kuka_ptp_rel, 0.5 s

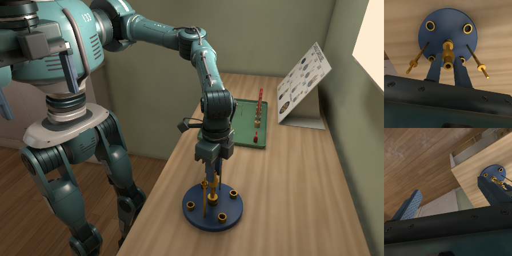R joints 129 56 -100 115 -61 101 -120, 362 -229 404, 0 0 -100, 0 100 0, 110. L joints 84 7 -100 56 91 -79 48, 563 38 126, -1 0 -100, 2 100 0, 24. Torso joints 494. Base. Camera 815 -423 598, -48 70 -53, 83 56 -1

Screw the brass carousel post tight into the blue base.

R: PTP_REL {A1 -0.03, A2 0.04, A3 -0.03, A4 0.06, A5 -0.05, A6 -0.05, A7 0.00}
L: PTP_REL {A1 -0.01, A2 0.39, A3 -0.05, A4 0.51, A5 0.06, A6 0.42, A7 59.26}
